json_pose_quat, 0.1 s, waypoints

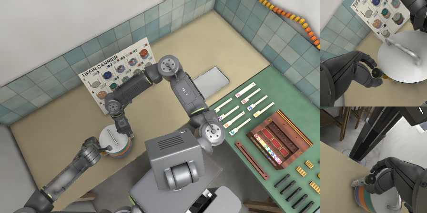R 393 -35 969, 11 -4 -99, -93 35 -12, 36, tips 13 15 105, 20 63 105, 6 64 105, -8 34 56, -18 32 50. L 423 134 970, -12 3 -99, -96 25 12, 36, tips 13 -15 105, 20 -63 105, 6 -64 105, -8 -34 55, -18 -33 50. Base. Camera 58 63 2026, 26 -26 -93, -71 -71 0
{"right": {"position": [0.393, -0.035, 0.969], "rotation": [0.032, -0.570, 0.820, -0.050], "gripper": 0.036, "thumb": [0.013, 0.015, 0.105], "index": [0.020, 0.063, 0.105], "middle": [0.006, 0.064, 0.105], "ring": [-0.008, 0.034, 0.056], "little": [-0.018, 0.032, 0.050]}, "left": {"position": [0.423, 0.134, 0.970], "rotation": [0.037, 0.609, -0.790, -0.049], "gripper": 0.036, "thumb": [0.013, -0.015, 0.105], "index": [0.020, -0.063, 0.105], "middle": [0.006, -0.064, 0.105], "ring": [-0.008, -0.034, 0.055], "little": [-0.018, -0.033, 0.050]}, "base": [0.000, 0.000, 0.000]}

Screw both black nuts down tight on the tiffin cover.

{"right": {"position": [0.394, -0.035, 0.970], "rotation": [0.033, -0.579, 0.813, -0.050], "ring": [-0.008, 0.034, 0.055]}, "left": {"rotation": [0.037, 0.611, -0.789, -0.049], "index": [0.021, -0.063, 0.105]}}
